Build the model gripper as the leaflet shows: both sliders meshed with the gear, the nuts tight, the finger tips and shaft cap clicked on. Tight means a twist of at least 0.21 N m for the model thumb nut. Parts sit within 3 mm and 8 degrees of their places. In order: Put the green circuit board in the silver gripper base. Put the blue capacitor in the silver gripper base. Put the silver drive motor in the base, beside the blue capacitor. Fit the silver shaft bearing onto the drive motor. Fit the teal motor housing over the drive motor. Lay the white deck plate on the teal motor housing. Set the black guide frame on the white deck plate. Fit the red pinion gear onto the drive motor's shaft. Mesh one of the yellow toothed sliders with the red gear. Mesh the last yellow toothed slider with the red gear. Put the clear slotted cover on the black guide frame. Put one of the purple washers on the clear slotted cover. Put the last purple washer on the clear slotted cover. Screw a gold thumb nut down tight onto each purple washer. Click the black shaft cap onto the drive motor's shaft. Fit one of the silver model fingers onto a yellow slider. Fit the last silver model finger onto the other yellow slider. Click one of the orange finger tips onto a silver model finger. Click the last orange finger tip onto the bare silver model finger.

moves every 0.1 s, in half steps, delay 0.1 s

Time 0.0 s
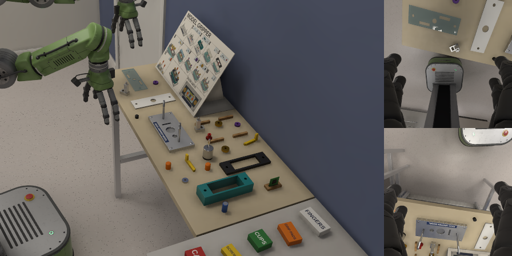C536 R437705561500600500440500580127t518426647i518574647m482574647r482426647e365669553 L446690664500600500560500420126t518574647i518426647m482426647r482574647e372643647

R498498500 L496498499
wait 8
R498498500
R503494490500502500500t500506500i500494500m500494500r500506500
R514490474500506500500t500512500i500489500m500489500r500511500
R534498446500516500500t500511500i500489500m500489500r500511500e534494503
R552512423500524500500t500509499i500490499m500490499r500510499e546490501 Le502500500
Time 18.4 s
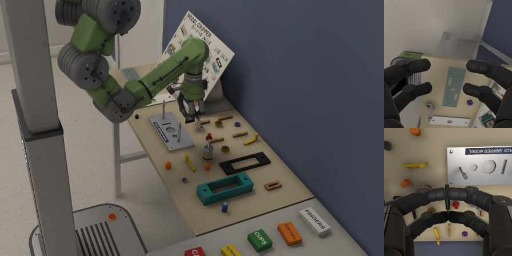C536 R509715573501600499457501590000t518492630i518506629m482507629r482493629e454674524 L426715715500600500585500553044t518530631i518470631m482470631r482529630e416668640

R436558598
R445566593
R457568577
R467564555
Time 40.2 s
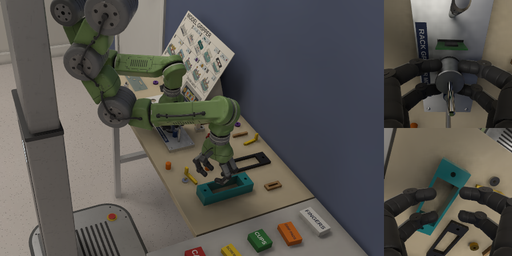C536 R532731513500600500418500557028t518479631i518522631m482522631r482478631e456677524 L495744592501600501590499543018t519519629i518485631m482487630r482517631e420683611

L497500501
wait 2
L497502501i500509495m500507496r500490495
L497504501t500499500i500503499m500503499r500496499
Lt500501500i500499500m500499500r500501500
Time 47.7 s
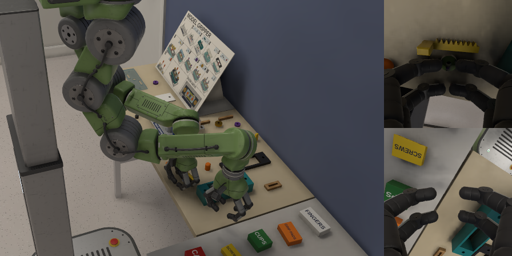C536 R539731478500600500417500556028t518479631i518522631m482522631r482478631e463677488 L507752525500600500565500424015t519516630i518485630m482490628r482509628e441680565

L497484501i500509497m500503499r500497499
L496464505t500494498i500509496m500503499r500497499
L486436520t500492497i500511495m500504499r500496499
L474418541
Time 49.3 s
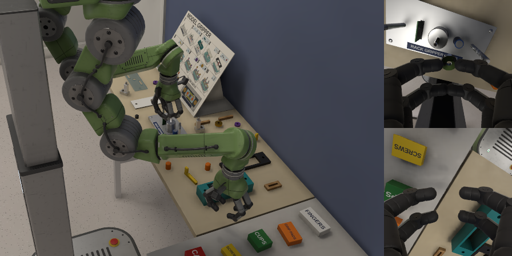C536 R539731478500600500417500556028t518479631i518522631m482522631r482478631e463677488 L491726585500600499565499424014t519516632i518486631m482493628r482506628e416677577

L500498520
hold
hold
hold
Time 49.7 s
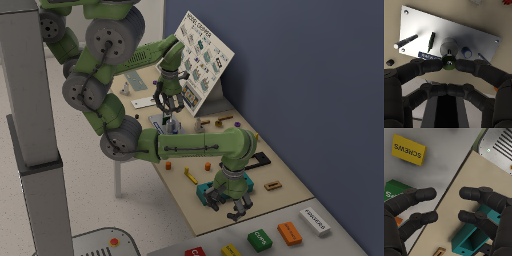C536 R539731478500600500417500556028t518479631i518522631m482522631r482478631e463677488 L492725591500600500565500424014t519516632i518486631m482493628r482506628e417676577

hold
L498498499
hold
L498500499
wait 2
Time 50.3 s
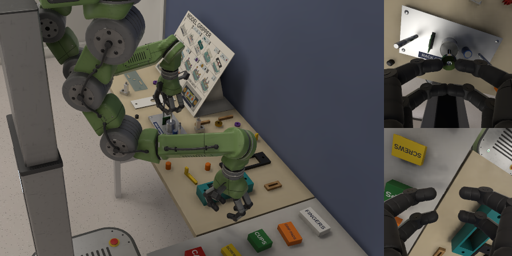C536 R539731478500600500417500556028t518479631i518522631m482522631r482478631e463677488 L492725591500600500565500424014t519516632i518486631m482493628r482506628e417676577

hold
L498504499495500502500
L498508499490500502500
L498510499490500502500
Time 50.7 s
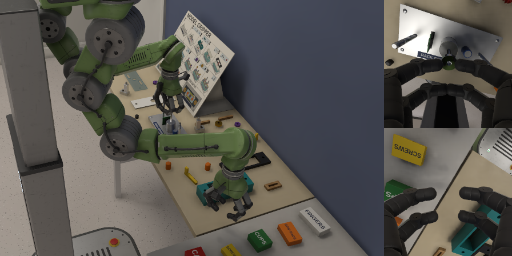C536 R539731478500600500417500556028t518479631i518522631m482522631r482478631e463677488 L492726590499600498565499424014t519516632i518486631m482493628r482506628e417676577

L498508499493500501500
L498508499
L498506499
L498504499
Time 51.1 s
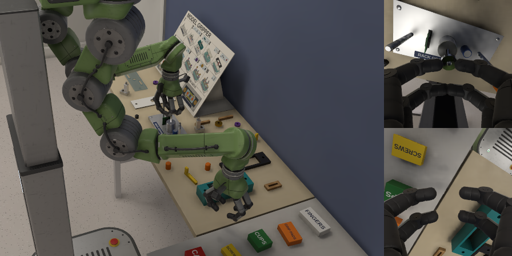C536 R539731478500600500417500556028t518479631i518522631m482522631r482478631e463677488 L492728590498600493565496424014t519516632i518486631m482493628r482506628e418677577

L497504501
L497506501
L498506499
hold
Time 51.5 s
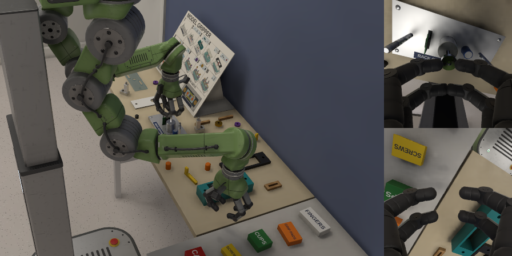C536 R539731478500600500417500556028t518479631i518522631m482522631r482478631e463677488 L492729590498600494565496424014t519516632i518486631m482493628r482506628e418677577

L498500499
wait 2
R498492513500504500500t500495500i500505500m500505500r500495500 L498514499t500492495m500504498r500497498
R501490531500512500500t500489501i500510500m500511500r500490500 L498528499
R504500566500524500500t500486506i500515508m500516508r500485508 L497534501
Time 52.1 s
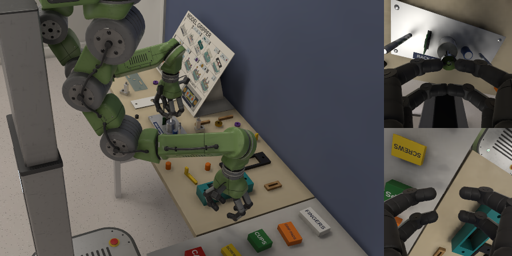C536 R539730479500600500418500557030t518477631i518523631m482523631r482477631e463677488 L492731590499600494565496424014t519516632i518486631m482493628r482506628e418677577

R508516596500536500500t500486512i500517515m500518515r500483515 L497532501t500494496i500508496m500503498
R510524615500546500500t500489513i500512513m500512513 L497526501t500498499i500503499m500501500r500499500
R508528619501552498500i500506507r500494507 L498516499t500501500i500499500m500499500r500501500
R507526607503546499500 L500506500t500502500m500499500
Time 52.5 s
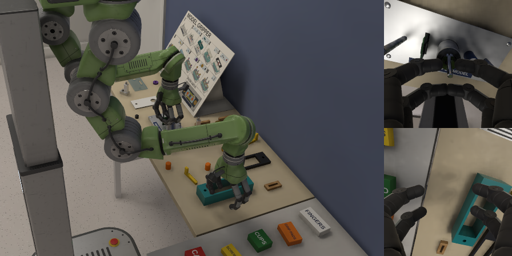C536 R541733496500600499434501575068t518459643i518543644m482543644r482457644e465679489 L492737590498600494565496424014t519515631i518485631m482493628r482506628e418679577

R505522588503534499500m500500501 Lt500503500i500498500m500498500r500502500
R502514561503522499500 Lt500503500i500497500m500497500r500503500
R500508538503512499500t500499500 Lt500505500i500494500m500492500r500508500
R500502518 Lt500505499i500493499m500488501r500512501
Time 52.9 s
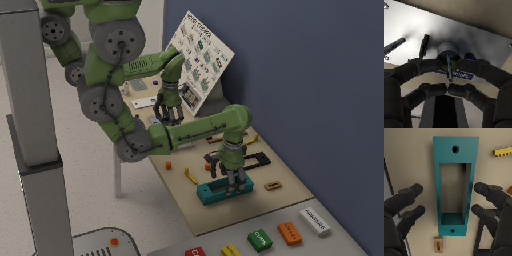C536 R542737515500600499456501590071t518457646i518544646m482544646r482456646e470680491 L492738590498600494565496424018t519518631i518484631m482491629r482508629e418679577

L496496498t500503499i500496499r500511501
L498482499500496500500m500493502r500507502
L499462502500488500500t500499500m500497501
L500430504500460500500t500504500i500495500m500493501r500507501
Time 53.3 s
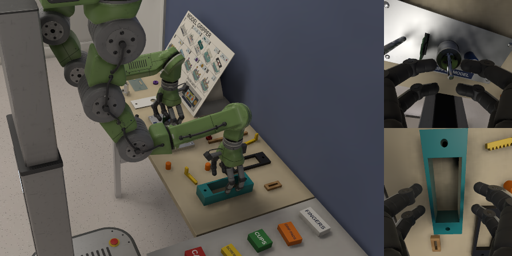C536 R543738518500600500458500591072t518457646i518544646m482544646r482456646e470680492 L492737590499600493566496425028t519523630i518478630m482480630r482520630e417679577

L503406512502428501500t500510501i500489501m500489501r500512501
L511408532502408501500t499512505i500487505m500487505r500514505
L518430555502400501500
R498500499 L514470573501396503500
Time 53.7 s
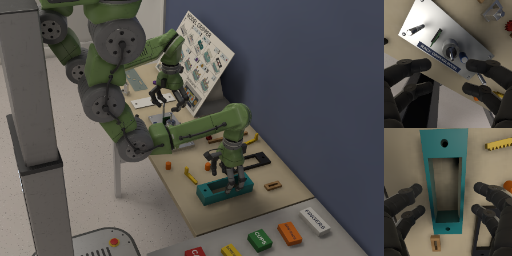C536 R543738518500600500458500591072t518457646i518544646m482544646r482456646e470680492 L493720594502600494592496460046t519532633i518469632m482469632r482531632e419676578

L505506584501396503500t500501501
L487522584503398504500
L472524582503398504500
L463524578503398504500
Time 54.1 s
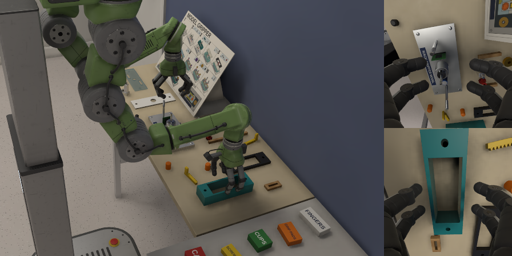C536 R543738518500600500458500591072t518457646i518544646m482544646r482456646e470680491 L494719610503600497594498534054t518535636i518464635m482465635r482536636e425678580

L458524575503398504500
L453526575503398504500
L453532575501396503500
L453542575501398503500
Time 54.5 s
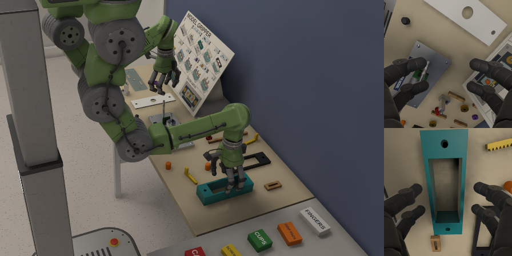C536 R542738517500600500458500591072t518457646i518544646m482544646r482456646e470680491 L486724626502600499546500589055t518535636i518464635m482465635r482536636e425680582

L452554573501402503500
L462564557501414503500
L473566538501430503500
L484554519502454501500
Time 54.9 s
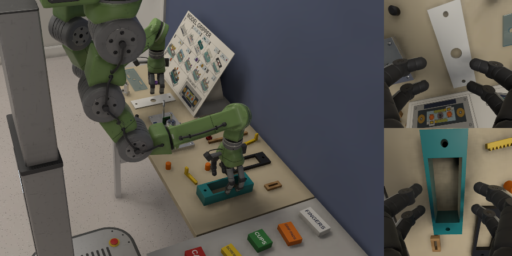C536 R543738518500600500458500591072t518457646i518544646m482544646r482456646e470680491 L477735641500600499478501597055t518535636i518464635m482465635r482536636e426683585

L493536506503474499500
L498518499503488499500
hold
hold
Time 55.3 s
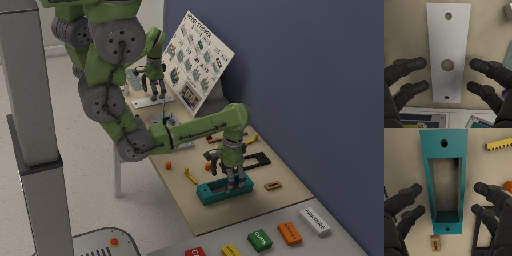C536 R542738518500600500458500591072t518457646i518544646m482544646r482456646e470680491 L475744644500600500455500589055t518535636i518464635m482465635r482536636e426684585

hold
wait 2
R499500497
hold
hold
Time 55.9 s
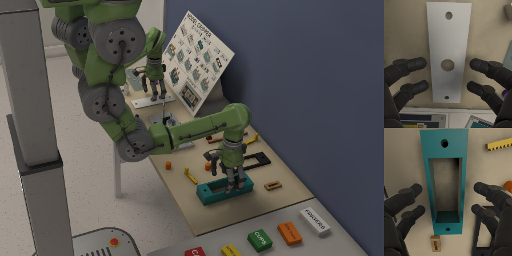C536 R543738517500600500458500591072t518457646i518544646m482544646r482456646e470681491 L475744644500600500455500589055t518535636i518464635m482465635r482536636e425684585

hold
R501508498 L500510500
R502518496 L502520501
R502528496 L502530501
R501530498 L501532498
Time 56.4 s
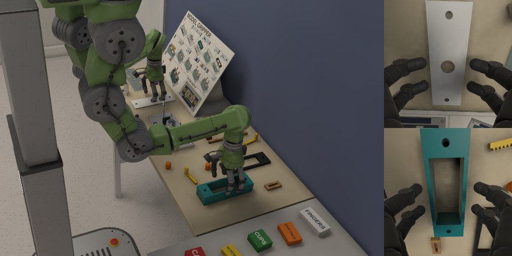C536 R543740517500600500457500591072t518457646i518544646m482544646r482456646e470681491 L476746644500600500455500589055t518535636i518464635m482465635r482536636e426684585

R499522497 L499524497500500500500
R496514498t500503496i500497496m500497496r500503496 L498514499t500498497i500503496m500503496r500497496
R498506499t500507491i500491489m500491489r500509489 L496506498t500495495i500505495m500505495r500495495
R498504499t500510487i500488485m500488485r500512485 L495502497t500499499i500501500m500501500r500499500
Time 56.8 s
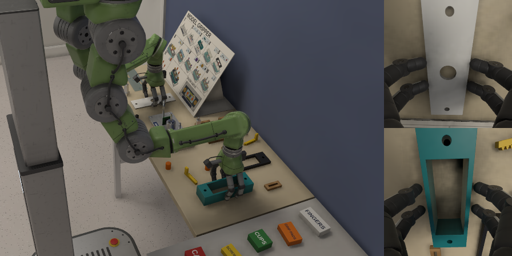C536 R543745517500600500458500591070t518458645i518543645m482543646r482457645e470681491 L476751644500600500455500589054t518535635i518465634m482465635r482535635e426684585

Rt500510489i500489489m500490489r500511489 Lt500497501i500505501m500505501r500495501
Rt500508497i500500502m500500502r500501502 Li500506501m500506501r500494501
Rt500505505i500494504m500494504r500507504
Rt500505506i500486502m500486502r500513502 Lt500497500
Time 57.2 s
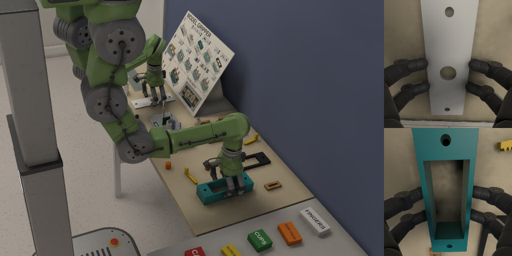C536 R543746517500600500458500591055t518466634i518536634m482536635r482465634e470682491 L476751644500600500455500589050t518534634i518467633m482467634r482533634e426684585

Rt500506502i500482497m500482497r500515498
Rt500508500i500484497m500484497
Lt500497498i500506498m500505498r500495498
R498498499
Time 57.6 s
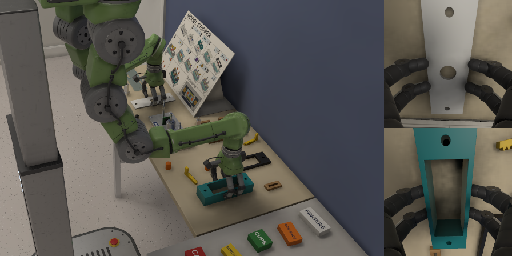C536 R543745517500600500458500591053t518465641i518534638m482534638r482465638e470682491 L476751644500600500455500589049t518533635i518467634m482468634r482532634e426684585

R498486499t500509498
R497468507500496500500 Lt500497499m500506498r500494498
R484454539500482500500
R467448575500466500500 Lt500495499i500508498m500507498r500492498
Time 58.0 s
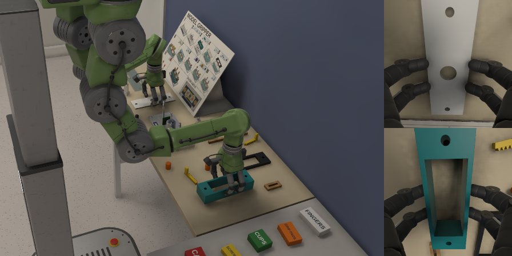C536 R543741518500600500455500589053t518465641i518534638m482534638r482465639e470681492 L476751644500600500455500589049t518533633i518468633m482468633r482533633e426684585

R455452600500452500500 Lt500494499i500509498m500508498r500490498
R450460611502442501500 Li500510497m500509497r500489497
R449468617502434501500 Lt500493498i500511497m500510497
R448470619502428501500 Li500512496m500512496r500488496
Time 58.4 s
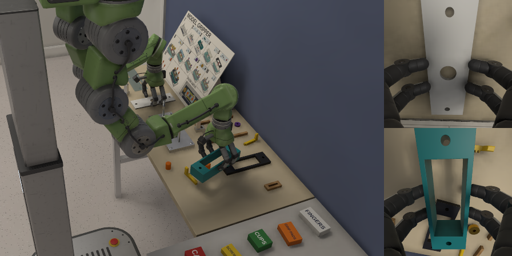C536 R533733539500600499426501568053t518465641i518534639m482534638r482465639e471679494 L476751644500600500455500589049t518533633i518468633m482468633r482533633e426684585

R448468619502424501500 Lt500492498i500513496m500513496r500487496
R449468617501424503500 Lt500491497i500514495r500486495
R448468619501424503500
R448468619502426501500
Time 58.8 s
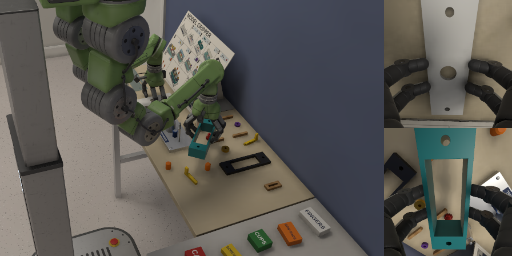C536 R523727563500600499402500520053t518465641i518534639m482534638r482465639e475677503 L476751644500600500455500589049t518533633i518468633m482468633r482533633e426684585

R449466617502432501500
R451468614502438501500
R457472601502448501500
R463476582502462501500
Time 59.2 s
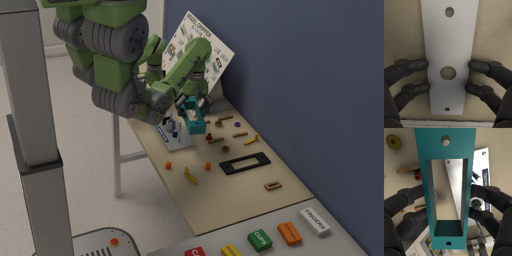C536 R513721588500600499404500473053t518465641i518534639m482534638r482465639e478671519 L476751644500600500455500589049t518533633i518468633m482468633r482532633e426684585

R474480556503476499500
R484486534503486499500
R492492516
R498496504502498501500t500510497i500486497m500487497
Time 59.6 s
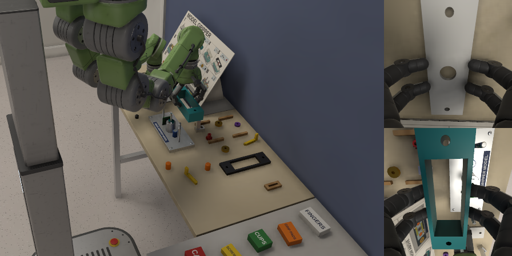C536 R508718598501600499409500458053t518465641i518534639m482534638r482465639e478666528 L476751644500600500455500589049t518533633i518467633m482468633r482532633e426684585

hold
hold
R487498494
R473498487
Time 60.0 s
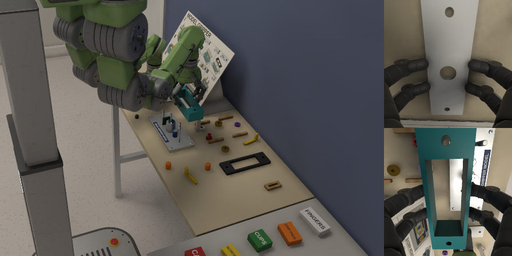C536 R508718599500600500410500457053t518465641i518534639m482534639r482465639e478666529 L476751644500600500455500589049t518533633i518467633m482468633r482532633e426684585

R461498479499500497500
R454500476497500496500
R457502479
R466502484498500499500
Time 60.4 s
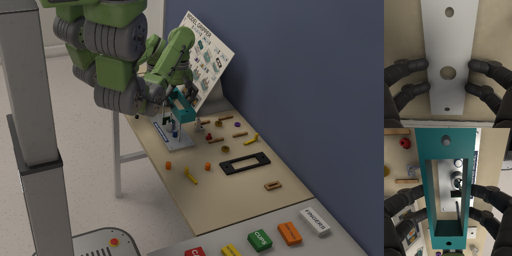C536 R500718595502600499410501457053t518465641i518534639m482534639r482465639e474669524 L476751644500600500455500589049t518533633i518467633m482468633r482532633e426684585

R478502490
R487504494
R495504496
R499504497
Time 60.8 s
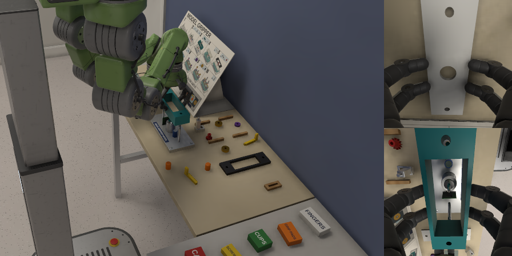C536 R496720593502600498410501457053t518465641i518534639m482534639r482465639e472670522 L476751644500600500455500589049t518533633i518467633m482468633r482532633e426684585

hold
R498502499
R498504499
R498506499
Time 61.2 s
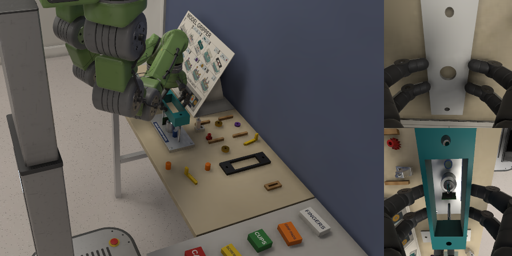C536 R496721593502600498409501457053t518465641i518534639m482534639r482465639e472670521 L476751644500600500455500589049t518533633i518467633m482468633r482532633e426684585

hold
hold
hold
R499512497
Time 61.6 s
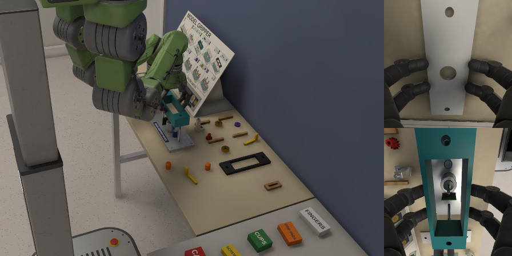C536 R496721593502600498410501457053t518465641i518534639m482534639r482465639e472671521 L476751644500600500455500589049t518533633i518467633m482468633r482532633e426684585

R499528497
R499544497
R500550500
R500554500
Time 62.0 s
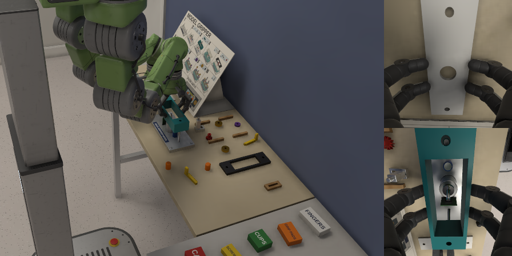C536 R496729593502600498410501457053t518465641i518534639m482534639r482465639e472672521 L476751644500600500455500589049t518533633i518467633m482468633r482532633e426684585

R499552497
R499544497
R499534497t500508497i500489497m500490498r500511497
R499522497t500503499i500496499m500496499r500504499
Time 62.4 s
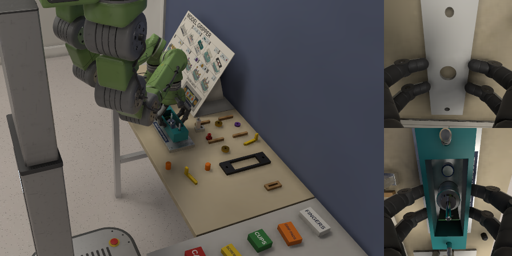C536 R496739593502600498410501457053t518465641i518534639m482534639r482465639e472674521 L476751644500600500455500589049t518533633i518467633m482468633r482532633e426684585

R499512497t500499501i500500501m500500501r500500501
R501504498t500500502i500501503m500501503r500499503
Rt500498504i500501504m500501504r500499504
Rt500499502i500501503m500501503r500499503
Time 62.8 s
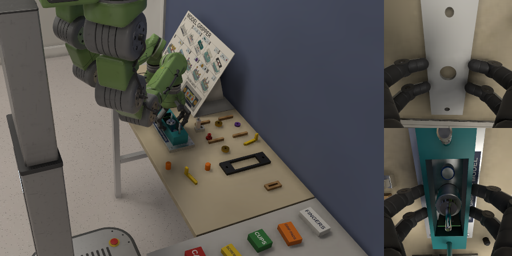C536 R496742593502600498410501457057t518464642i518537641m482537641r482464641e472675521 L476751644500600500455500589049t518533633i518467633m482468633r482532633e426684585

R498500499t500500501m500500502 L496502498t500492498m500514495
Rt500500501 L497490496500502500500
R498496499t500498501 L500472496500506500500
R499484497t500498500i500501500m500501500r500499500 L510440494500524500500
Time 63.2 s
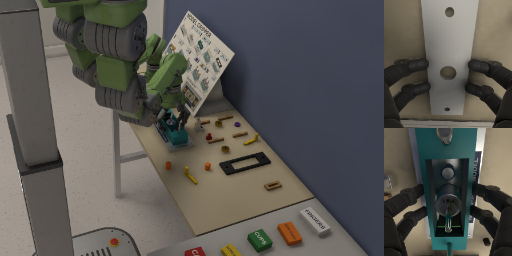C536 R496742593502600498410501457059t518463645i518537643m482537643r482463643e472675521 L475750644500600500456500590049t518533634i518468633m482468633r482532633e426684585

R501466494500498500500t500498499m500501499 L523418484500542500500
R512448475500484500500 L547418467500562500500
R525440452500468500500t500499496i500501496m500501496r500499496 L570430451500576500500
R548464427500452500500t500500498i500501500m500501500r500499500 L585450436499584502500
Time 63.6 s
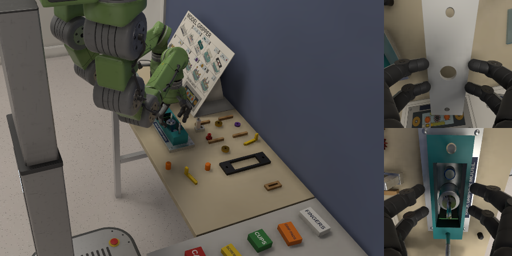C536 R497734590502600499413501451062t518461644i518538643m482538642r482462643e472675519 L482735640500600500489500599049t518533634i518468633m482468633r482532633e427683585

R568496413499442502500t500505499i500494499m500494499r500506499 L588466426500588500500
R587518415499432502500t500501499i500500499m500500499r500500499 L578474415500590500500
R599522427500426500500t500504500i500494498m500494498r500506498 L565474405498590499500
R606522439500424500500t500507499i500489497m500489497r500511497 L548476399498584499500
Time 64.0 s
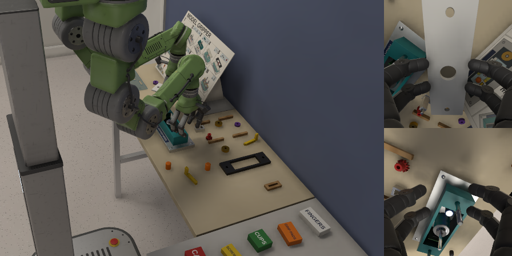C536 R513733574501600500442501418057t518463641i518536641m482536641r482464641e472675508 L499728624500600501551499586049t518533634i518468633m482468633r482532633e433681586

R610522446498424499500t500499499i500502500m500502500r500498500 L535476397498574499500
R612520451498424499500t500495498i500507500m500507500r500493500 L523480409498558499500
R612520455500426500500 L515484425498544499500
R614520459500430500500t500498499i500504499 L511490450498528499500
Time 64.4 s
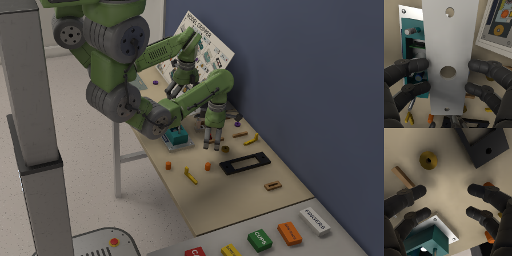C536 R536738563500600500494500400058t518463640i518536640m482536640r482464640e480674508 L507723604500600501586500552049t518533634i518468633m482468633r482532633e435679583

R612520460498438499500 L506494468498514499500
R596516466499450497500
R575512471501464498500 L498498495
R551508480501478498500
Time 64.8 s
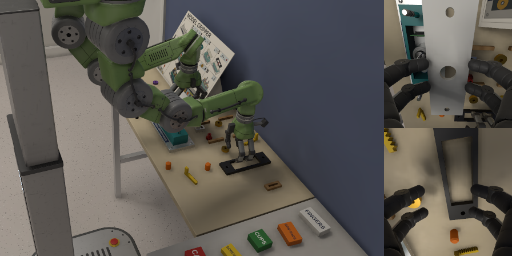C536 R558742556499600500535500406061t518462639i518538639m482538639r482462640e494669512 L508723599500600500590500543049t518533634i518468633m482468633r482532633e435679581

R530504488499488497500
R512500493499494497500
hold
hold
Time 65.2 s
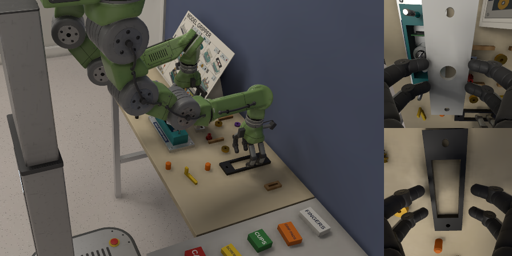C536 R564743553500600500542500409061t518462639i518538639m482538639r482462640e500667512 L508722598500600500590500543049t518533634i518468633m482468633r482532633e435679581

hold
hold
R500508500 L486498493
R499520502 L471500486
R497528501 L458502480
